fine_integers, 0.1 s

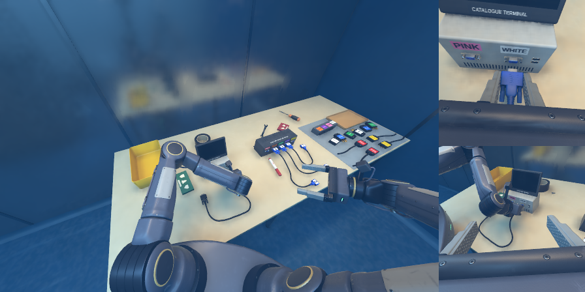R 388 -240 1144, 31 89 -34, 94 -34 -3, 110. L 523 66 904, 64 43 -64, 56 -83 0, 33. Base. Camera 52 12 1605, 69 12 -71, 17 -99 0
38844,-23999,114418,-17529,-12116,-12067,11000,52300,6552,90414,-25221,-7808,-11851,3294,0,0,0

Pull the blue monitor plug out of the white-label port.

38974,-23975,114378,-17532,-12126,-12061,11000,51611,6037,90335,-25224,-7803,-11819,0,7,3,2
